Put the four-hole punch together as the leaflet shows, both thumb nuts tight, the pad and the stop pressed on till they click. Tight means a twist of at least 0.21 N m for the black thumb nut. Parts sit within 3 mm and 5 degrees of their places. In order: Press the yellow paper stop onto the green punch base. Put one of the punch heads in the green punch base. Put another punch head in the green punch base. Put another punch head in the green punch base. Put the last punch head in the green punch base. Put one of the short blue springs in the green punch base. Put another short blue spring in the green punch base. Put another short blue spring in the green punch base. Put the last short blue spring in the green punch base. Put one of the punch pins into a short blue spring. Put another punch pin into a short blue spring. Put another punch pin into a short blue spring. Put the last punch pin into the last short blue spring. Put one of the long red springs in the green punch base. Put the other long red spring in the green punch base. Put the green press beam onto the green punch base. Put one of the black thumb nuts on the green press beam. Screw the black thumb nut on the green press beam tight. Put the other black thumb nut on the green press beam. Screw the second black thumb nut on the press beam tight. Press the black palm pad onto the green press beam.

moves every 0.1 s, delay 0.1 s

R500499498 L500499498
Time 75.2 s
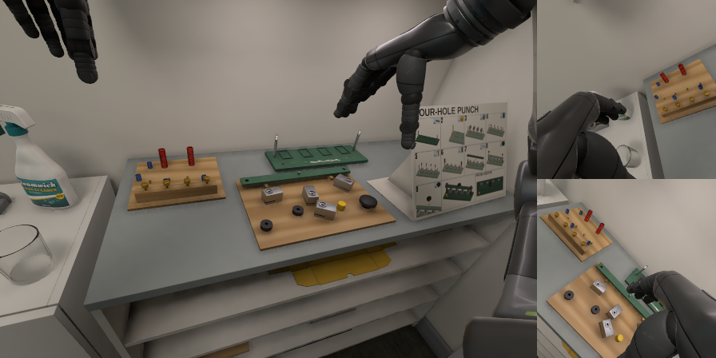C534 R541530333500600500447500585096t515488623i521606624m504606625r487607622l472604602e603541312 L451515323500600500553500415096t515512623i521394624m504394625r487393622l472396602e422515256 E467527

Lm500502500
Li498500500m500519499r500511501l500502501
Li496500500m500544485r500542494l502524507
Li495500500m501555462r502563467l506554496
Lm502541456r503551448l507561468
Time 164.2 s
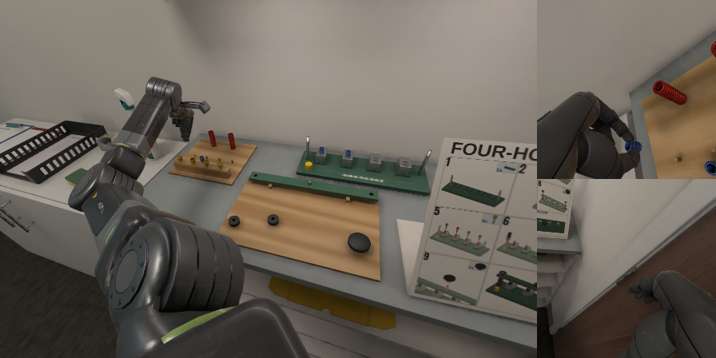C541 R612546186500600500589500546096t515488623i521606624m504606625r487607622l472604602e575547115 L423600432475597503491501400001t515465624i516441625m507456568r491460560l479460555e417575334 E562539

L538464490501504500500
L546477488501505500500
L551487487501505500500e504500504
L554493485501505500500e505500505
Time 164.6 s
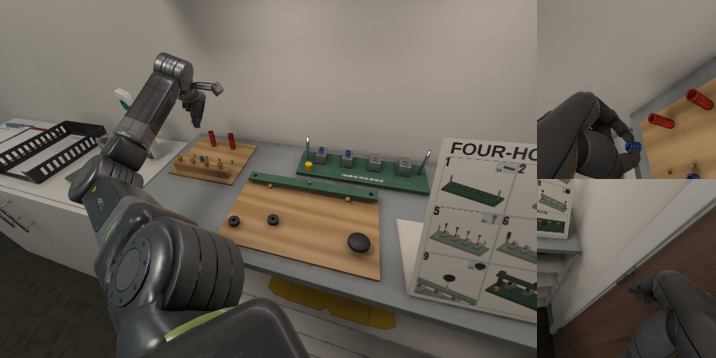C541 R612546186500600500589500546096t515488623i521606624m504606625r487607622l472604602e575547115 L439589428475597506485503401002t515466624i516441625m507456567r490459560l478460554e418573336 E562539

L554497485501505500500e505499505
L554499486501506499500
L555499486501506499500
L555499485501506500500
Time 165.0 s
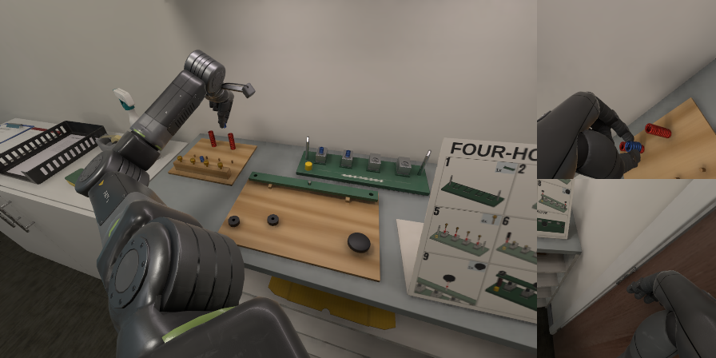C541 R612546186500600500589500546096t515488623i521606624m504606625r487607622l472604602e575547115 L462588422476596511477505403002t515466624i516441625m507456567r490459560l478460554e420572338 E562539

L554499486502505499500
L554499486502505499500
L554499486501506499500e518488516
L554499485501506499500
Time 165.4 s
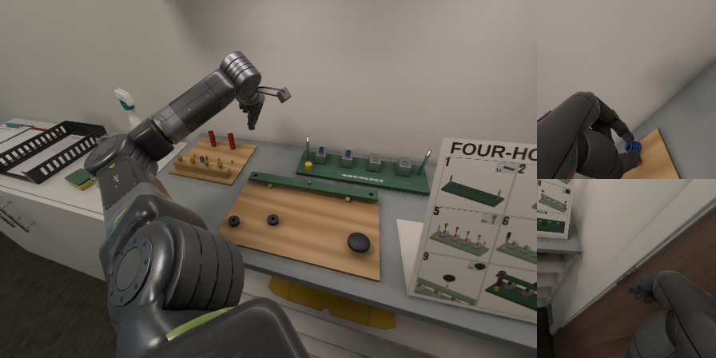C541 R612546186500600500589500546096t515488623i521606624m504606625r487607622l472604602e575547115 L485588415477596515470508405002t515466624i516441625m507456567r490459560l478460554e424567343 E562539

L554499485502506499500
L553500485501506499500
L553499486501505499500
L553499486502505499500
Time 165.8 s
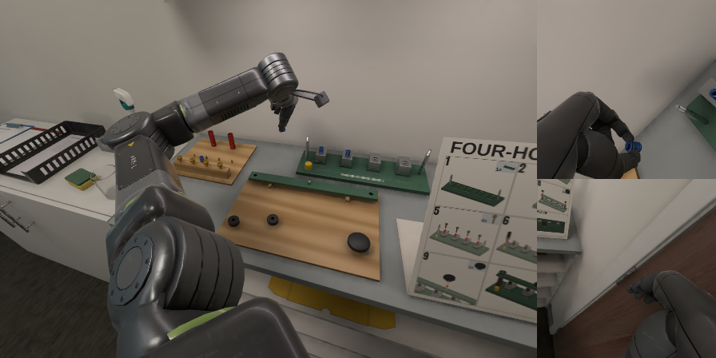C541 R611546186500600500589500546096t515488623i521606624m504606625r487607622l472604602e575547115 L508588409480596519461510408002t515466624i516441625m507456567r490459560l478460554e434559351 E562539

L553499486502506499500
L553499486501506499500
L553499485501505499500e538477510
L553499485502505499500
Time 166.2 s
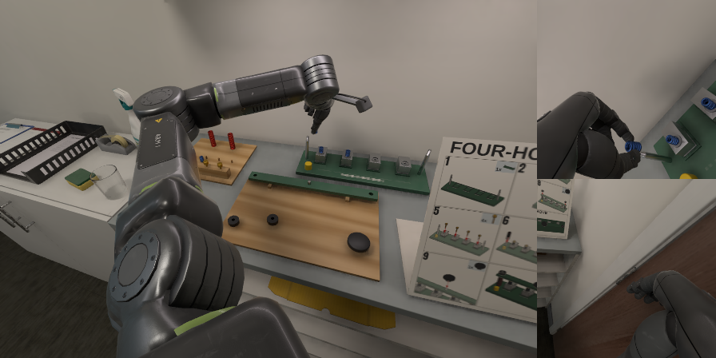C541 R611546186500600500589500546096t515488623i521606624m504606625r487607622l472604602e575547115 L531588403483596523454512412002t515466624i516441625m507456567r490459560l478460554e448550357 E562539

L552498486502506499500
L552501485501506499500
L552504486501505498500
L551510486502505498500
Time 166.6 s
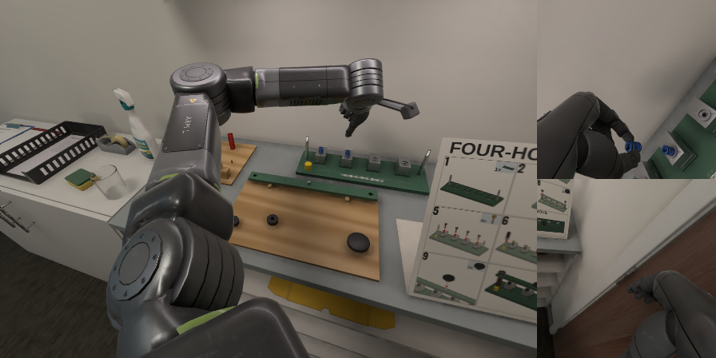C541 R611546186500600500589500546096t515488623i521606624m504606625r487607622l472604602e575547115 L557589396486596526447515417002t515466624i516441625m507456567r490459560l478460554e471541360 E562539

L543520488501504499500
L533528491e533502498
L518529495e521504498
L506523498t501493498r500499499
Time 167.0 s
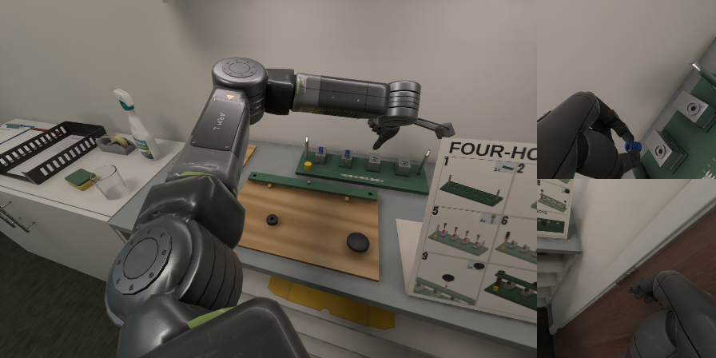C541 R611546186500600500589500546096t515488623i521606624m504606625r487607622l472604602e574547115 L572600392487595527444516419002t515466624i516441625m507456567r490459560l478460554e485542359 E562539

L500512500
hold
hold
L499499499501501500500
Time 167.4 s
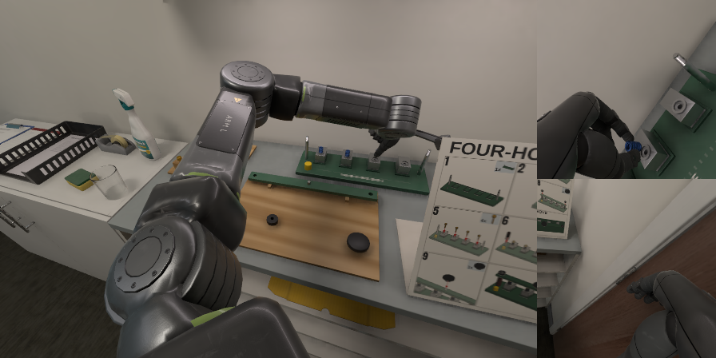C541 R611546186500600500589500546096t515488623i521606624m504606625r487607622l472604602e575547115 L572603392488595527444516419002t515465624i516441625m507456567r490458559l478460554e487543359 E562539

hold
L499499500
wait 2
L498499500
hold
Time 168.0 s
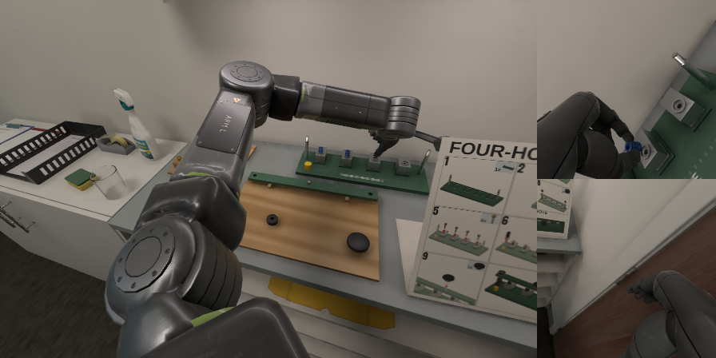C541 R611546186500600500589500546096t515488623i521606624m504606625r487607622l472604602e574547115 L572603392488595528443517419001t515465624i516441625m507456567r490458559l478460554e486543360 E562539

L498499500
hold
hold
hold
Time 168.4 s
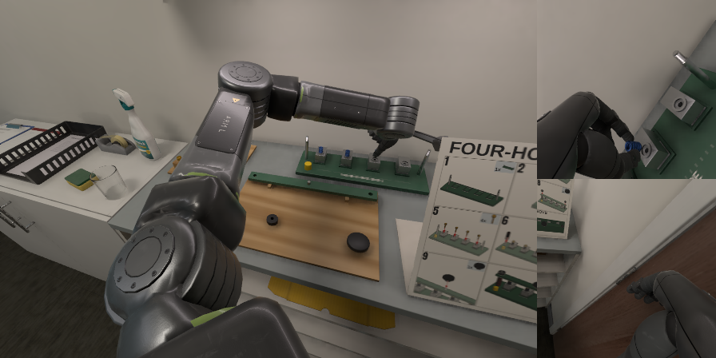C541 R611546186500600500589500546096t515488623i521606624m504606625r487607622l472604602e574547115 L572603392488595528443517419001t515465624i516441625m507456567r490458559l478460554e486543360 E562539

L499504500
L499508500501500499500
L499508500
L499505500
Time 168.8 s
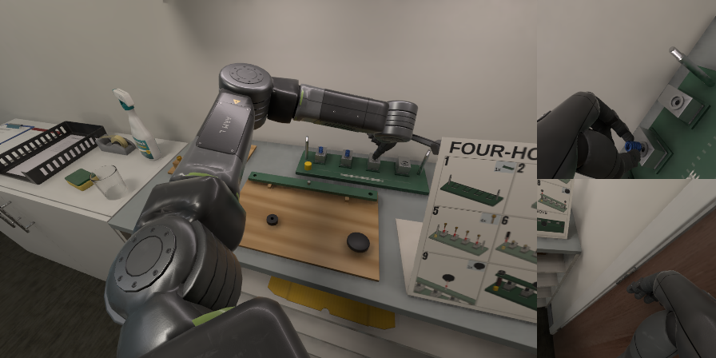C541 R611546186500600500589500546096t515488623i521606624m504606625r487607622l472604602e574547115 L572606392489595529444518419001t515465624i516441625m507456567r490458559l478460554e486544360 E562539

L498503499
L498500498
L499499499496500503500
L501499501492500505500
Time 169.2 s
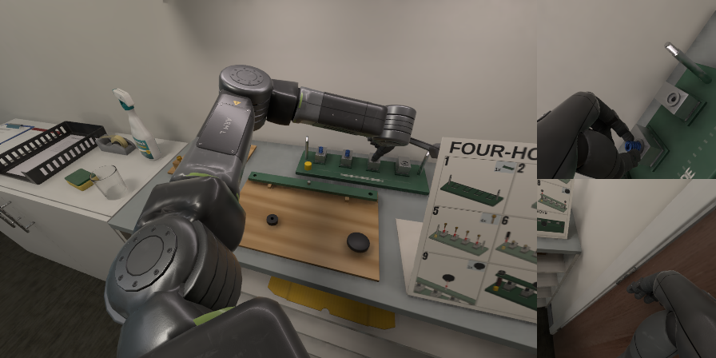C541 R611546186500600500589500546096t515488623i521606624m504606625r487607622l472604602e575547115 L571607391487595527443515419001t516465624i516441625m507456567r490458559l478460554e486545360 E562539

L502500502491500506500
L502500502492500506500
L501500502495500504500
hold
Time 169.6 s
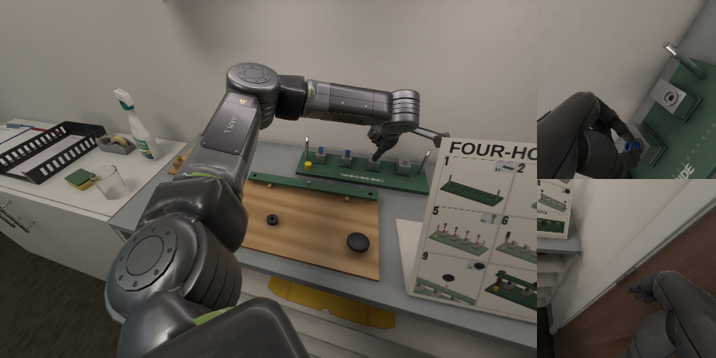C541 R611546186500600500589500546096t515488623i521606624m504606625r487607622l472604602e574547115 L572607392479596516443501418001t516465624i516441625m507456567r490458559l478460554e490544359 E562539

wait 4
L499500500
hold
hold
Lt500497499i500503499
Lt500501500i500501500
Li500499500
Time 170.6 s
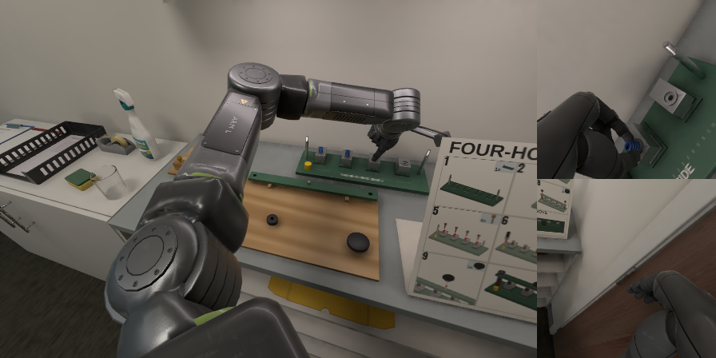C541 R611546186500600500589500546096t515488623i521606624m504606625r487607622l472604602e574547115 L572607392479596516443501418002t515465624i516440626m507456567r490458559l478460554e490544359 E562539

Lt500502500i500498500
Lt500502500i500497500
L500497500t500503500
L500491500t500505500i499495500m500500502r500500502l500500502
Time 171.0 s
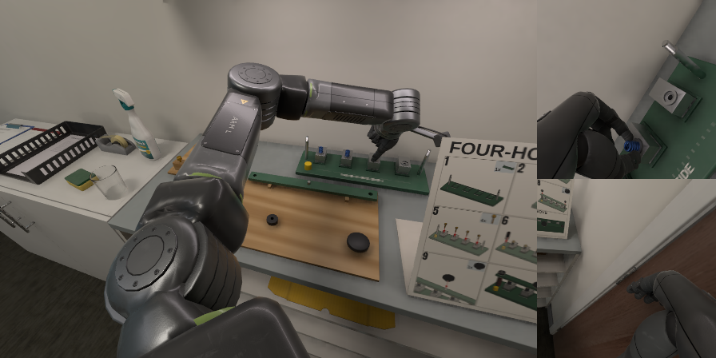C541 R611546186500600500589500546096t515488623i521606624m504606625r487607622l472604602e574547115 L572607392479596516443501418005t515468624i516438626m507456567r490458559l478460554e490544359 E562539

L499483500t500502500i499498500m500499503r500502503l500500503
Re500500500 L493472501t500505500i499495500m500499504r500502504e492488499
L484465502499499500500r500502503e483486500
L469468505499497499500m499500502r500500502l500500502e470491502
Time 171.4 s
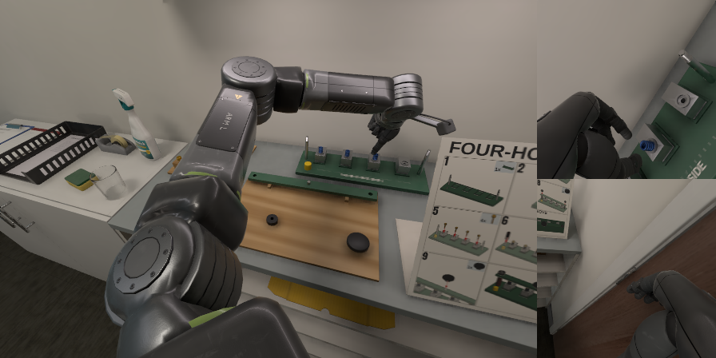C541 R611546186500600500589500546096t515488623i521606624m504606625r487607622l472604602e574547115 L569596393479597516443501418014t515473624i515433626m507455571r490460563l478460557e486540359 E562539

L455476508499494499500m499500502r500500502
L447486511498492498500
L445495511498491498500m500500502r500500502
L444499511498490498500r500499501l501501501
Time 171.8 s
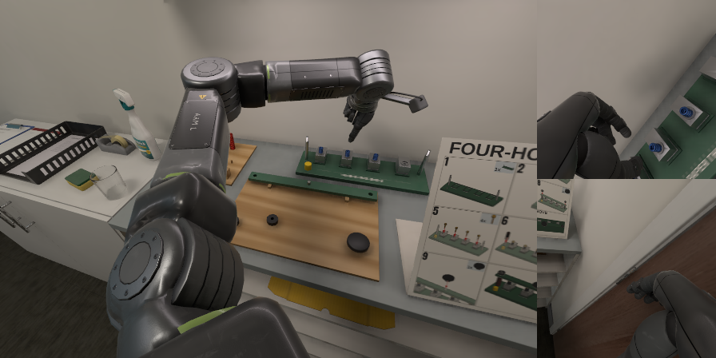C541 R611546186500600500589500546096t515488623i521606624m504606625r487607622l472604602e575547115 L548590397481597512452501412016t515474624i515432626m506455573r490460565l478460558e466542360 E562539

L446499510498490497500m500501501
L446499510498491497500m500501501
L445500510499491498500
L445499510499490498500
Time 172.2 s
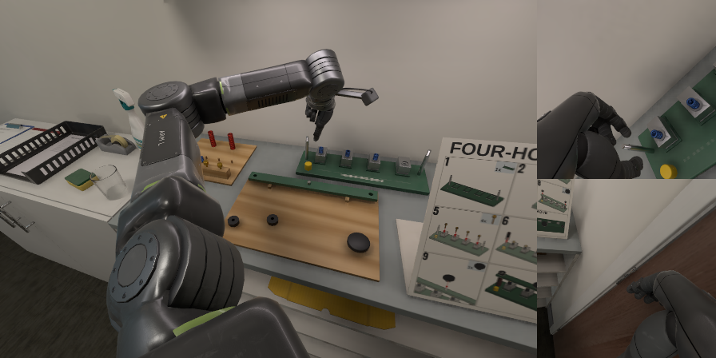C541 R611546186500600500589500546096t515488623i521606624m504606625r487607622l472604602e575547115 L524590401484598507465501406015t515474624i515432626m506456574r490460566l479461559e446551356 E562539

L445499510499490497500
L446499510499490497500
L446500510499490498500e471527481
L447500510499491498500e474526481
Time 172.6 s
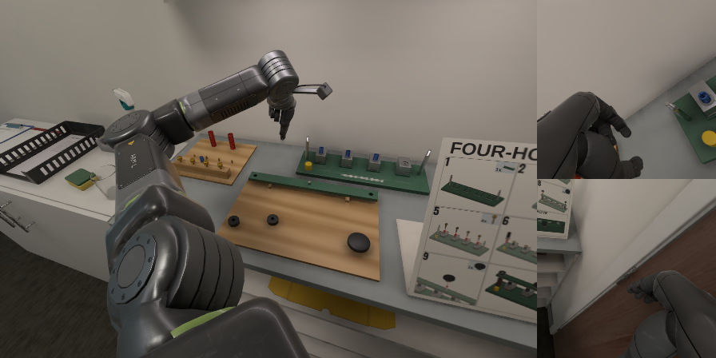C541 R611546186500600500589500546096t515488623i521606624m504606625r487607622l472604602e575547115 L500590406488599503480501402015t515474624i515432626m506456574r490460566l479461559e431562349 E562539

L448500510499491497500e476522480
L445499510499490498500e479521480
L447498509499491498500
L446500510500490497500
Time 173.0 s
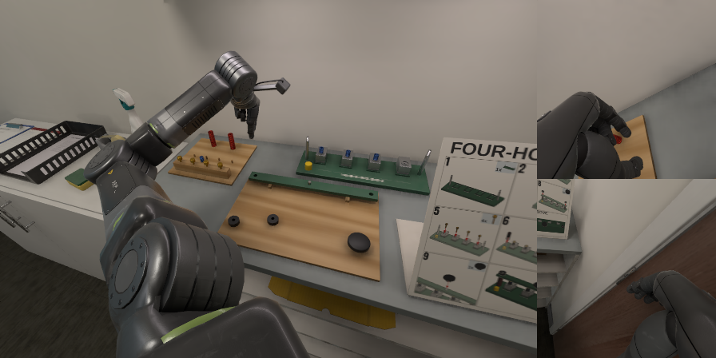C541 R611546186500600500589500546096t515488623i521606624m504606625r487607622l472604602e575547115 L476590410492600500494500400015t515474624i515432626m506456574r490460566l479461559e421571340 E562539

L447500510500490497500
L446501510500490498500e489514484
L447504510500491498500e491514485
L448511510500491497500e491513484
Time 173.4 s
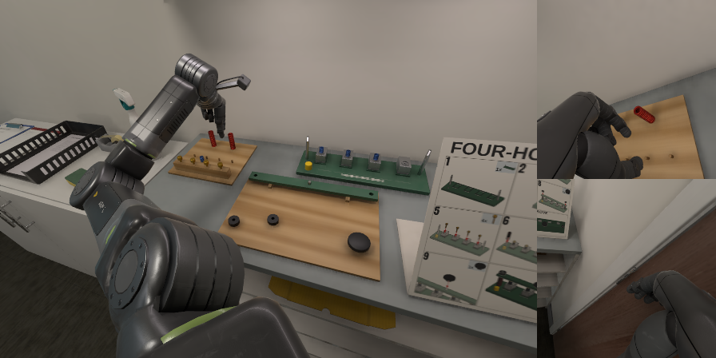C541 R611546186500600500589500546096t515488623i521606624m504606625r487607622l472604602e575547115 L455590414497600500507500400015t515474624i515432626m506456574r490460566l479461559e417576334 E562539

L452519509500492498500e492512485
L462529507501494499500
L474536504
L488532502501499500500
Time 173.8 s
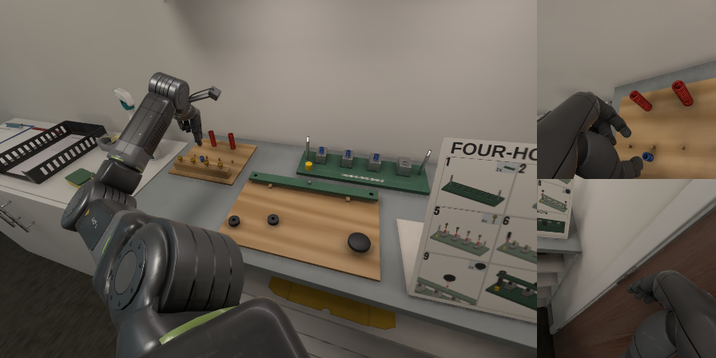C541 R612546186500600500589500546096t515488623i521606624m504606625r487607622l472604602e575547115 L436601418500600499517499401015t515474624i515432626m506456574r490460566l479461559e414582328 E562539

L497525500500499500500
L501512500
L501503500
hold
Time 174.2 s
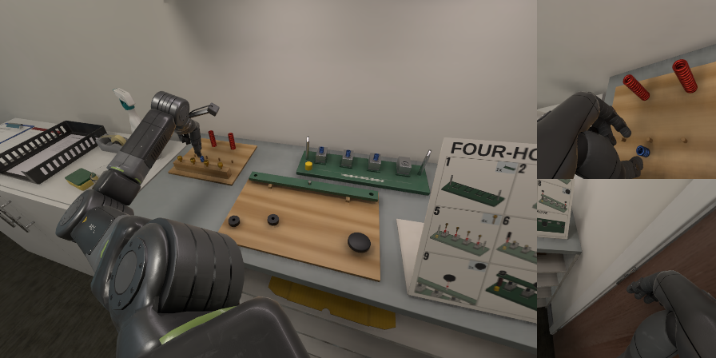C541 R612546186500600500589500546096t515488623i521606624m504606625r487607622l472604602e575547115 L434610418500600499518499402015t515474624i515432626m506456574r490460566l479461559e412584324 E562539

L502499499
L502500499
L501506499
L501511500
L501512500501500500500e501508496
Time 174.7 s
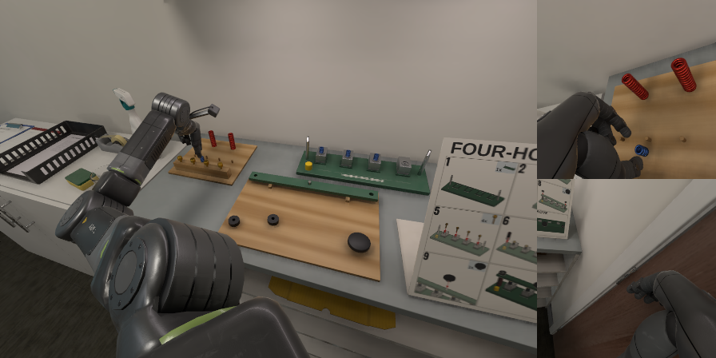C541 R612546186500600500589500546096t515488623i521606624m504606625r487607622l472604602e575547115 L434611418500600499518499402015t515474624i515432626m506456574r490460566l479461559e412585324 E562539

L501511500t500498500i500504500
L501507500t500492500i500506500
L501503500t500490500i500506500
Lt500496500i501507500
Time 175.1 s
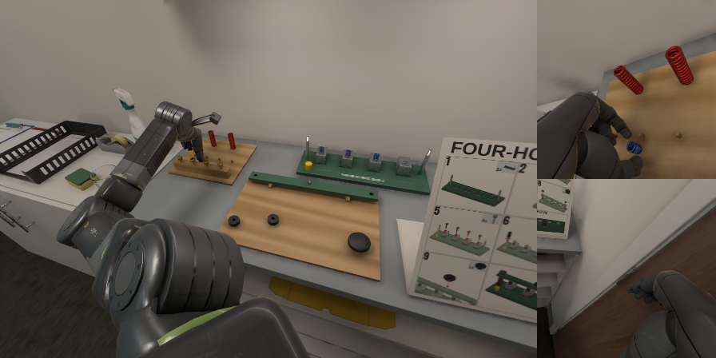C541 R612546186500600500589500546096t515488623i521606624m504606625r487607622l472604602e575547115 L434616418500600500518500402011t515472624i515435626m506457574r490460566l479461559e412587322 E562539

Lt500496500
Lt500498499i501505498
Lt501494499i501506498m500500497r500500497l500500498
hold
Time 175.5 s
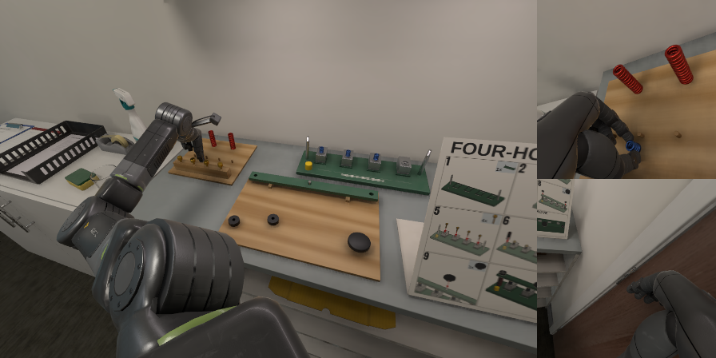C541 R612546186500600500589500546096t515488623i521606624m504606625r487607622l472604602e575547115 L434616418500600500518500402003t515467624i516441625m506456574r490460566l479461559e412587322 E562539

Lt500494498m500500497r500500497l501500497
L502499499m500500497r500500497
L503499499m500500497l501499498
Lt501495499m500500497r500499498l500499498
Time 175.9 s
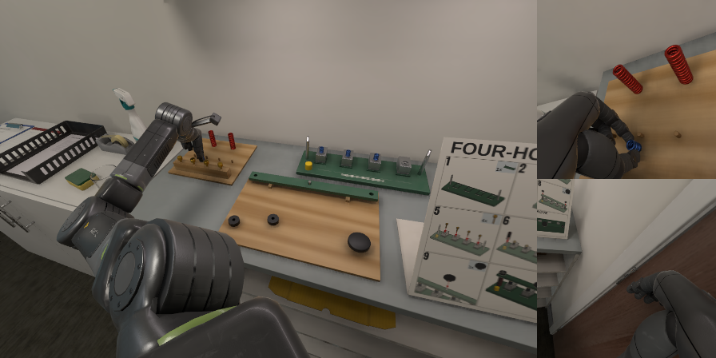C541 R612546186500600500589500546096t515488623i521606624m504606625r487607622l472604602e575547115 L434616418500600500518500402002t515465624i516441625m506456571r490460562l479461556e412587322 E562539

hold
hold
L501491500m500500498r500499498l500500499
L502481500
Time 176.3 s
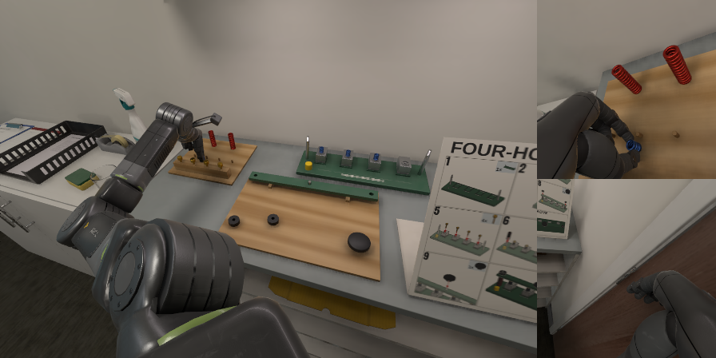C541 R612546186500600500589500546096t515488623i521606624m504606625r487607622l472604602e575547115 L435616418500600500518500402002t515465624i516441625m506456568r490459560l479460554e412587322 E562539

L508469499
L516461497500501501500e504490512
L530463494500503501500
L542471492501505500500
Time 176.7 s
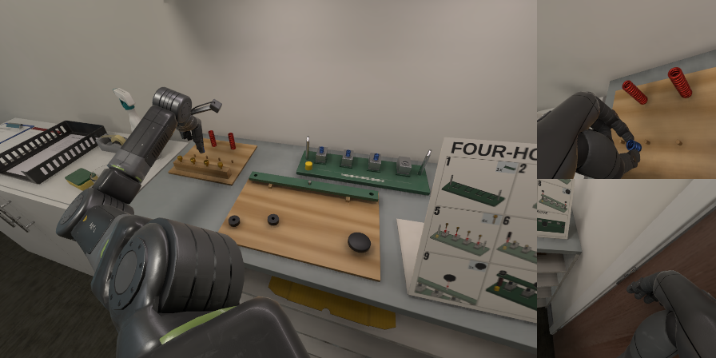C541 R612546186500600500589500546096t515488623i521606624m504606625r487607622l472604602e575547115 L439603417500600501517501401002t515465624i516441625m506456566r490458559l478460554e414583327 E562539

L550480490501507500500
L553490489501508500500e507493512
L555496489502508500500e509495513
L554499489502508500500e510493514
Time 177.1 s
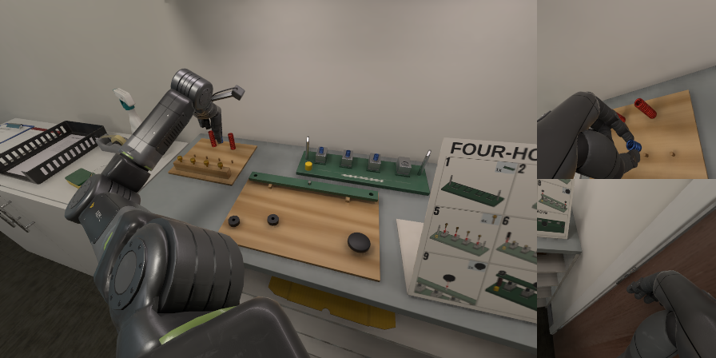C541 R612546186500600500589500546096t515488623i521606624m504606625r487607622l472604602e575547115 L458596413500600502507502400002t515465624i516441625m506456566r490458559l478460554e415580331 E562539

L555500488502509500500e511491515
L555500489502509500500e513489517
L555500489501508499500
L555500489501508499500
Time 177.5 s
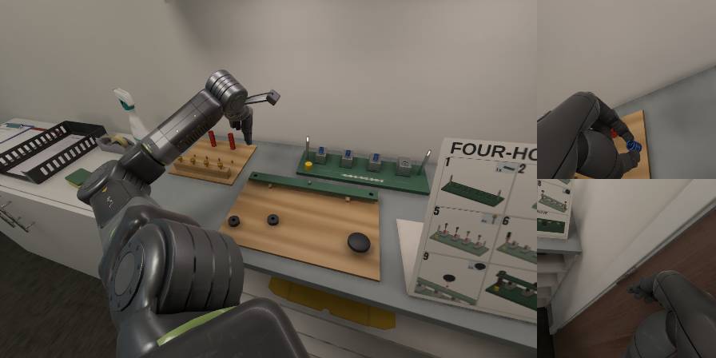C541 R611546186500600500589500546096t515488623i521606624m504606625r487607622l472604602e575547115 L484596408500600506493506400002t515465624i516441625m506456566r490458559l478460554e422574339 E562539

L554500489502509499500
L555500488502509499500
L555500488502509499500
L555500489502508500500
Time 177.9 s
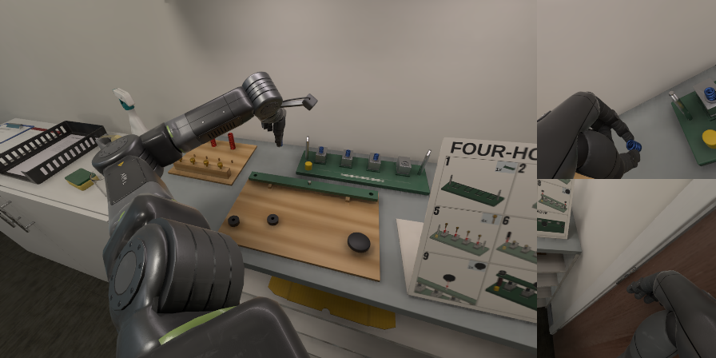C541 R611546186500600500589500546096t515488623i521606624m504606625r487607622l472604602e575547115 L508596402502600508480509402002t515465624i516441625m506456566r490458559l478460554e431564348 E562539

L554500490502508500500
L555500489501509499500t502495499
L554501488501509498500
L555500488502509498500
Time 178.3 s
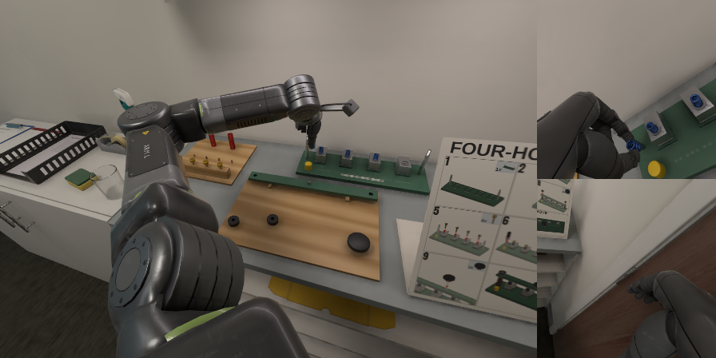C541 R611546186500600500589500546096t515488623i521606624m504606625r487607622l472604602e575547115 L532597397503599510468511406002t515465624i516441625m506456566r490458559l478460554e446552356 E562539

L553500489502508499500
L554499489502508499500
L554500489502509499500e546480505
L554500489502509499500
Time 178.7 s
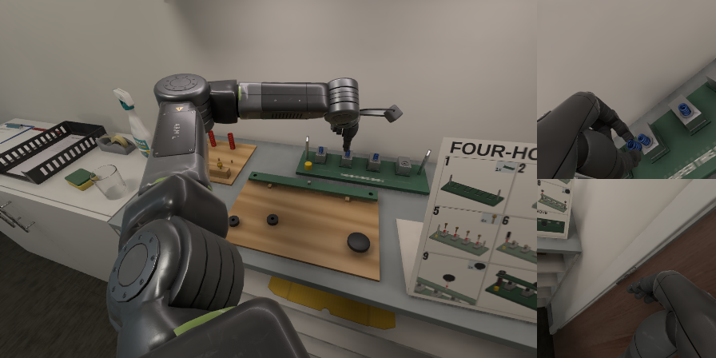C541 R611546186500600500589500546096t515488623i521606624m504606625r487607622l472604602e575547115 L555597392506599512457514411002t516465624i516441625m506456566r490458559l478460554e465543360 E562539

L554499489502508498500
L553500488501508498500
L550501489501507499500
L545504491501504499500e543496493
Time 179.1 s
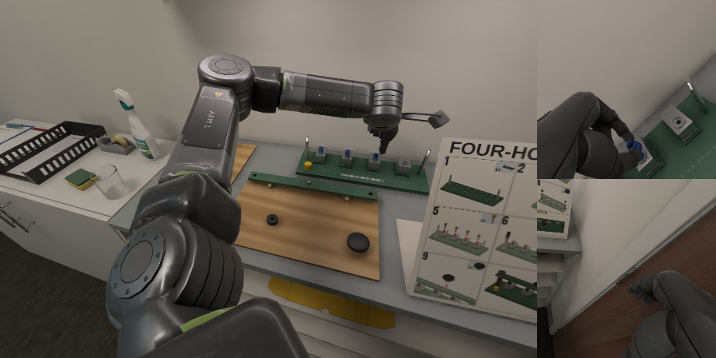C541 R611546186500600500589500546096t515488623i521606624m504606625r487607622l472604602e575547115 L579598388509599513446516417002t516465624i516441625m506456566r490458559l478460554e485539359 E562539

L531510493501502499500
L516514497501501499500
L505509500
L500502500
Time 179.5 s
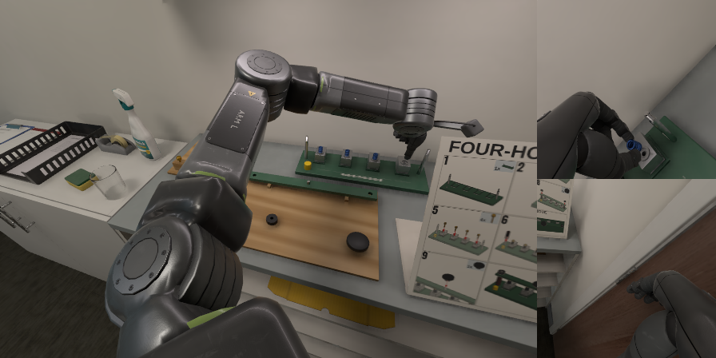C541 R611546186500600500589500546096t515488623i521606624m504606625r487607622l472604602e574547115 L590602385510599514444517419002t516465624i516441625m506456566r490458559l478460554e494540357 E562539

hold
hold
hold
hold
L498499500
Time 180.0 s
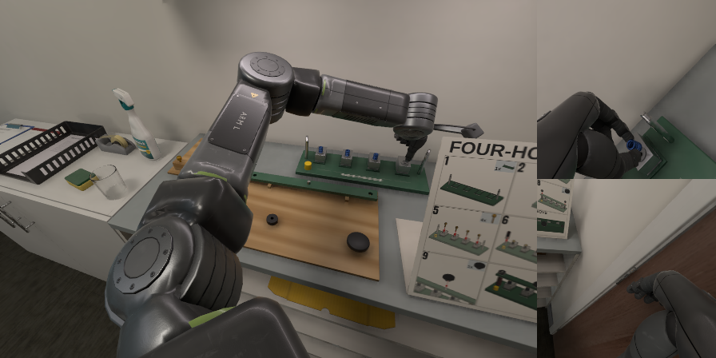C541 R611546186500600500589500546096t515488623i521606624m504606625r487607622l472604602e574547115 L591603385510598514444517419002t516465624i516441625m506456566r490458559l478460554e495540357 E562539

L497499501t500494498
hold
hold
hold
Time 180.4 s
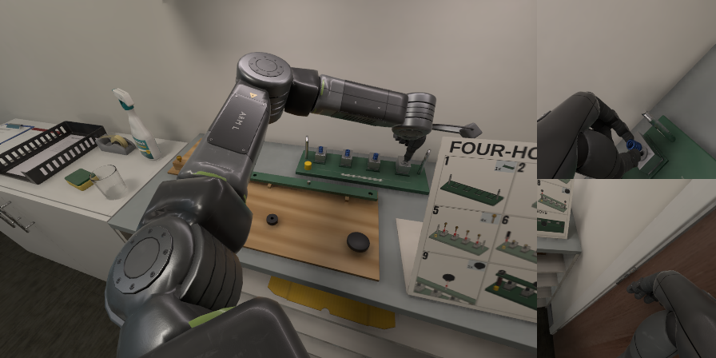C541 R611546186500600500589500546096t515488623i521606624m504606625r487607622l472604602e575547115 L590603385510598514444517419001t516465624i516441625m506456566r490458559l478460554e494540357 E562539

L497502500502500499500
L495506501504500499500
L496507501
L499505500
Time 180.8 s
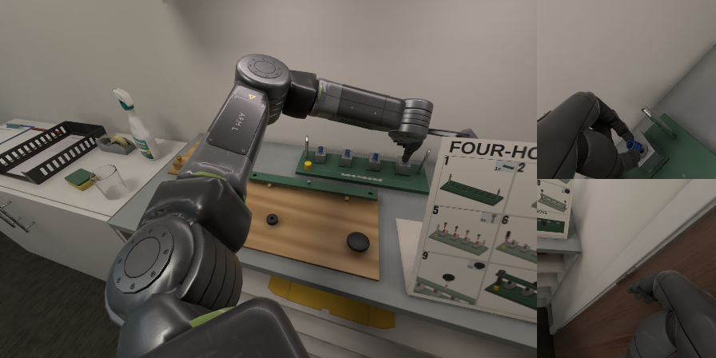C541 R611546186500600500589500546096t515488623i521606624m504606625r487607622l472604602e575547115 L589605386511598518444521420001t516465624i516441625m506456566r490458559l478460554e493541358 E562539

L499503499
L498501498499500500500
L498499499496500503500
L500499501493500505500
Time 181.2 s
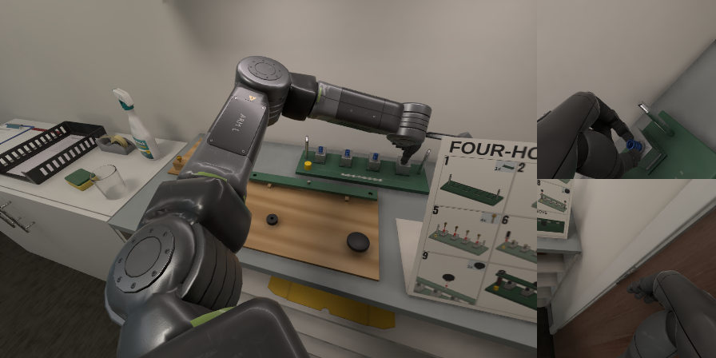C541 R611546186500600500589500546096t515488623i521606624m504606625r487607622l472604602e574547115 L589606385509598515444518419001t516465624i516440626m506456566r490458559l478460554e493541358 E562539

L501499502491500506500
L501500502491500506500
L501500502494500504500
hold
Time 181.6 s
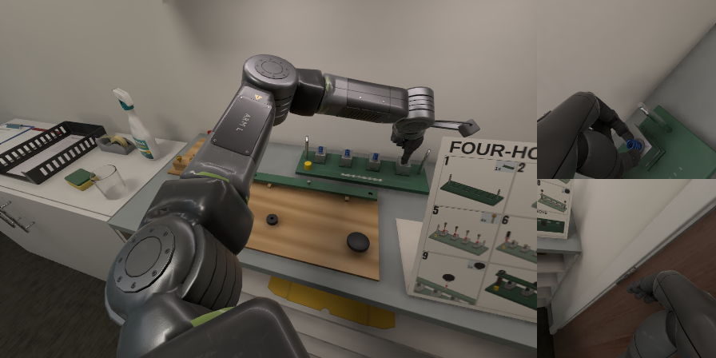C541 R611546186500600500589500546096t515488623i521606624m504606625r487607622l472604602e574547115 L589606386501600503443504418001t516465624i516440626m506456566r490458559l478460554e497541357 E562539

L499499501
hold
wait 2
Lt500498499i500503499
L499498500t500499500i500500501
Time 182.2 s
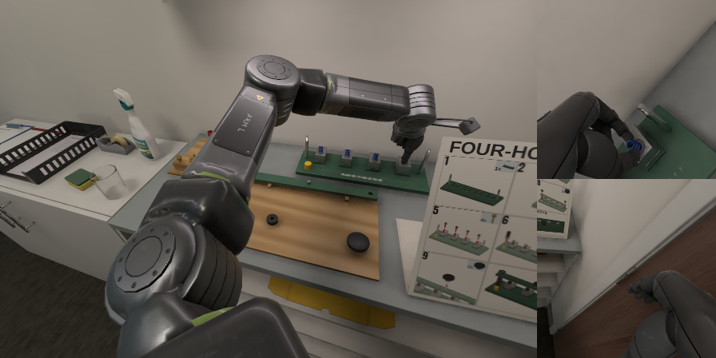C541 R611546186500600500589500546096t515488623i521606624m504606625r487607622l472604602e574547115 L589606386501600503443503418001t516465624i516440626m506456566r490458559l478460554e497541357 E562539

Lt500501500i500499500
Lt500502500i500498500
Lt500503500i500498499
L499497500t500503500i499497500
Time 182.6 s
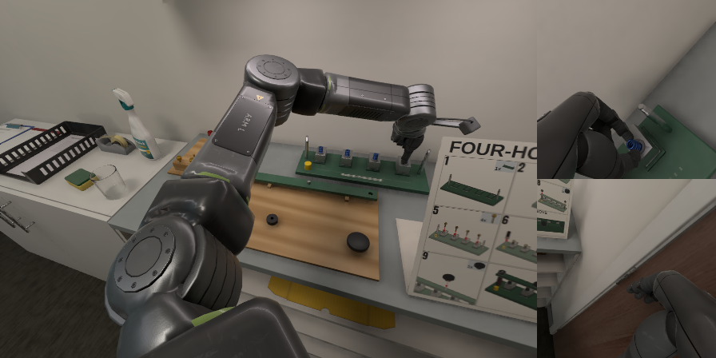C541 R611546186500600500589500546096t515488623i521606624m504606625r487607622l472604602e574547115 L589606386501600503443503418004t515466624i516439626m506456566r490458559l478460554e497541357 E562539

L499492500t500505500i499495500m500500502r500500502l500500502
L498485500t500503500i499498500m500502504r500501505e497492500
L488479501t500506500i500495499m500502504e487489501
L475478502500499500500i500496500m500501504r500501505l500500502e474490504
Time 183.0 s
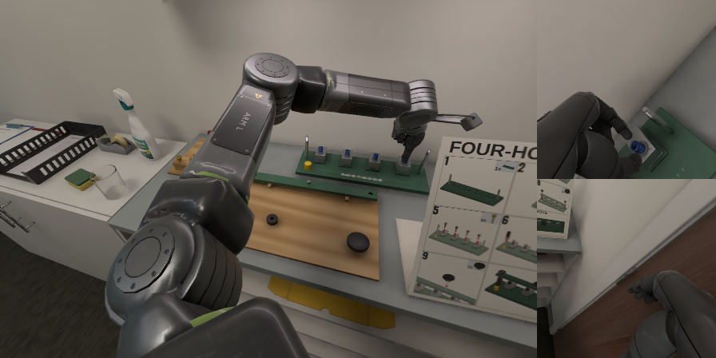C541 R611546186500600500589500546096t515488623i521606624m504606625r487607622l472604602e574547115 L589602386501600503443504418010t515471624i515435626m506457569r490459562l478460555e495539357 E562539

L460485504500497501500r500500502
L450494507501495502500m500500502r500500502l500500502
L447498507501494502500m500499502
L447499506500493502500l500500501
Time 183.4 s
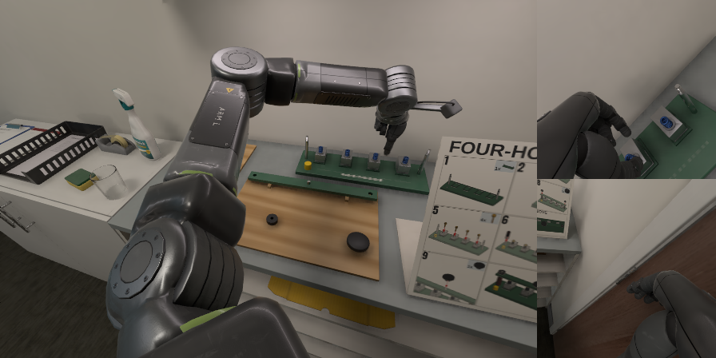C541 R611546186500600500589500546096t515488623i521606624m504606625r487607622l472604602e575547115 L571597389500600505447504415015t515475624i515431626m506458572r490459565l478460557e477539360 E562539

L447500506500492503500
L447500507501492503500m500499501
L447499507501492503500l501501502
L446499507500492503500
